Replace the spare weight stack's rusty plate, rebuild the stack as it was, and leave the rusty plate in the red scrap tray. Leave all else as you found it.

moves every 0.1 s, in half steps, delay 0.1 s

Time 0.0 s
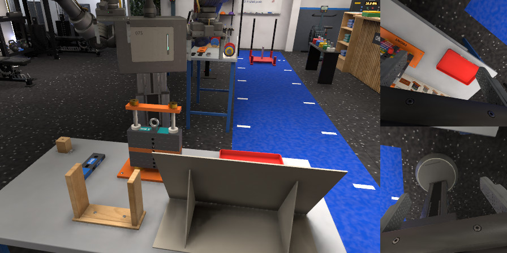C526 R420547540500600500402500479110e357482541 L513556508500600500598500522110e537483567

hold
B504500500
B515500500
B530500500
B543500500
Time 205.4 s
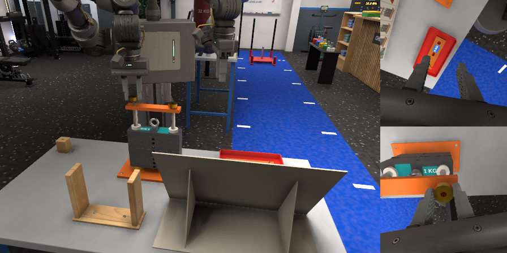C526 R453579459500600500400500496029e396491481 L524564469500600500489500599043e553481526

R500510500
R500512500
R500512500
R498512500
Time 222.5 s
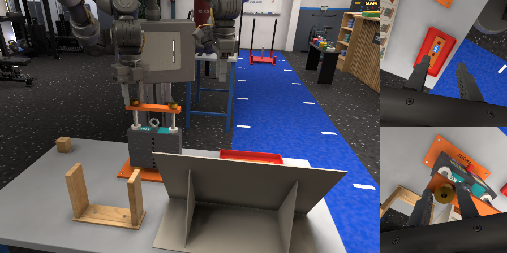C526 R453582460500600500563500578037e400486485 L524564469500600500489500599043e553481526

R498500500500372500500e498502498
R500500500500372500500
R500500500500370500500e500500500
R500500500500368500500e498502498
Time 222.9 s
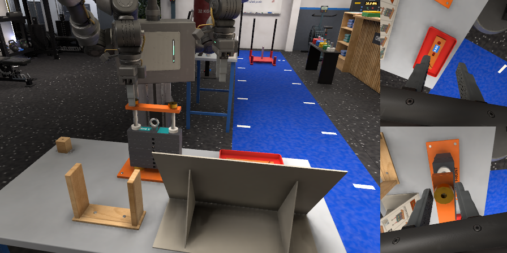C526 R453582460500600500479500598037e400486485 L524564469500600500489500599043e553481526

R500500500500370500500
R500500500500370500500e498502498
R500500500500386500484
R500500500500470500500
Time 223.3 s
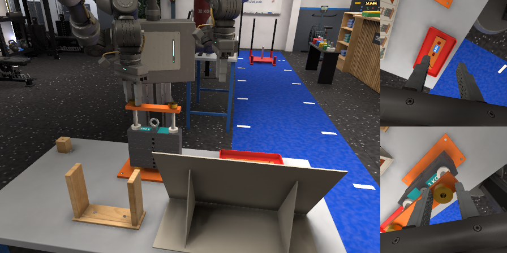C526 R453582460500600500411500547037e399486485 L524564469500600500489500599043e553481526

R500500500500562500500
R498500502500618500500
R498500502500630500500
R498500500500632500500
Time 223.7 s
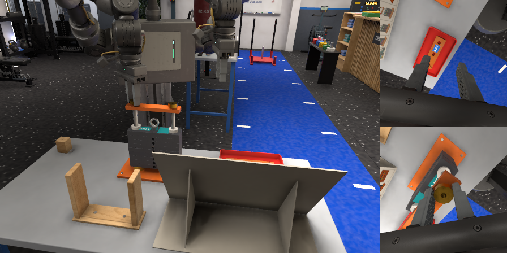C526 R453582460500600500453500588029e398489482 L524564469500600500489500599043e553481526

R498500500500632500500e492518485
R498500500500630500500
R498500500500630500500
R498500500500630498500
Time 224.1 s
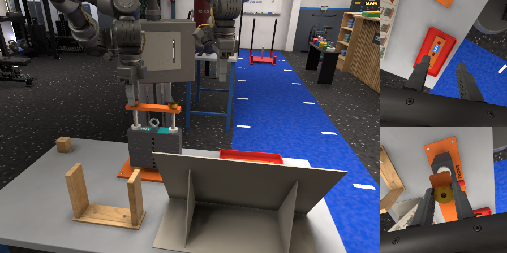C526 R453582460499600500540500592029e396493479 L524564469500600500489500599043e553481526

R498500500500632498500e493518489
R498500500500630500500
R498500500500630500500
R498500500500630500500e498504496
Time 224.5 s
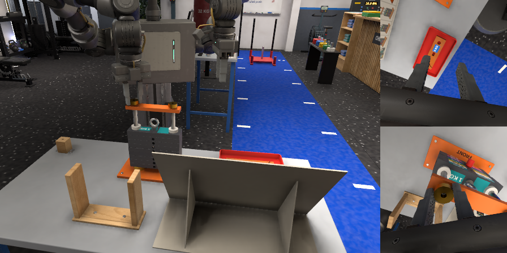C526 R453582460500600500597500526029e395497477 L525564469500600500489500599043e553481526

R498500500500632500500e500498500
R498500500500630500500e500496502
R498500500500630500500e498498502
R496500500500630500500
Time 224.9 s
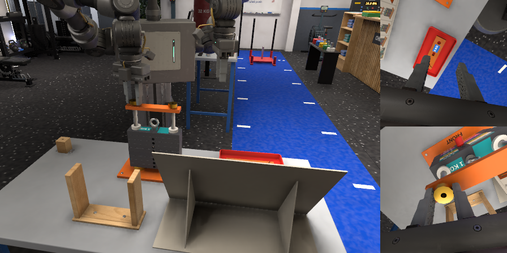C526 R453583460500600500580500440029e395497477 L524564469500600500489500599043e553481526

R496500500500630500500e498496502
R496500500500630500500e500494504
R496500500500632500500
R496500500500632500500e500498502
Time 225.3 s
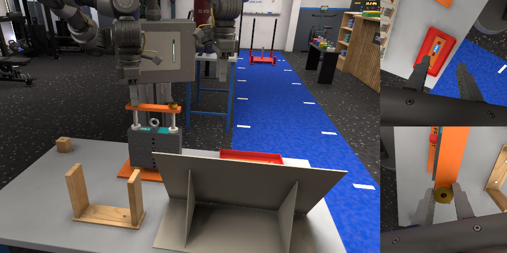C526 R454583460500600500514500401029e395497477 L525564469500600500489500599043e553481526

R496500500500630500500
R496500500500630500500e498506496
R496500500500622500500e498506496
R496500502500580500500
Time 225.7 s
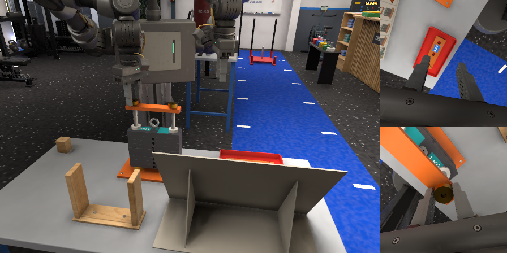C526 R453583460500600500425500434029e395498476 L525564469500600500489500599043e553481526

R496500502500536500500
hold
hold
R498500502500500500500
hold
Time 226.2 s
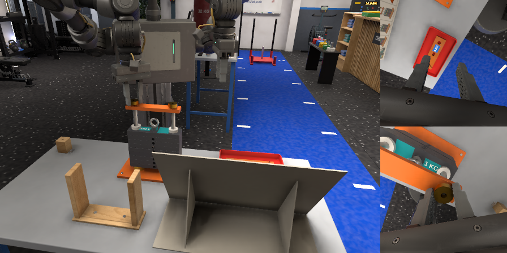C526 R453583459500600500415500447029e394498476 L525564469500600500489500599043e553481526

hold
hold
R498500502500448500510
R496500502500398500508
